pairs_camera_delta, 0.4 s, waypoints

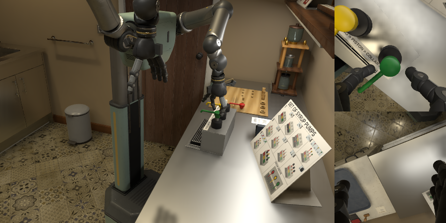R -68 -94 875, -3 89 45, 58 -35 74, 126, tips 0 -75 145, 23 74 147, 0 74 147, -23 74 147. L 238 -8 1269, 9 87 49, 35 43 -83, 48, tips 0 33 145, 23 -99 132, 0 -32 147, -23 -102 129. Base. Camera 1626, 3 -90 -44

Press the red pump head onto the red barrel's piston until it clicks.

R: position x=-1 y=+0 z=+0 rotation rx=-0.1 ry=+0.0 rz=+0.0 | L: position x=+21 y=-54 z=+12 rotation rx=-0.1 ry=+3.5 rz=+1.3 thumb thumb_x=+0 thumb_y=+1 thumb_z=-1 index index_x=+0 index_y=-4 index_z=-4 middle middle_x=+0 middle_y=-1 middle_z=+0 ring ring_x=+0 ring_y=-1 ring_z=+0
